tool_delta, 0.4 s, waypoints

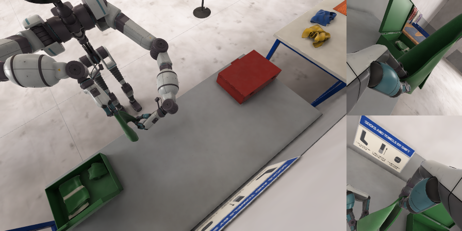R -367 753 387, 16 97 -20, 56 -25 -79, 0, tips 21 50 153, 28 67 156, 6 53 151. L -316 981 431, -89 38 24, 24 -7 97, 0, tips 24 -50 154, 33 -66 156, 5 -58 153. Base. Camera 1988, -6 90 42, 100 7 0

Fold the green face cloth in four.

R495504502501501495500t505532486i501474488m501496498 L504514476513488496500t502466484i495523489m501508495 B500500500
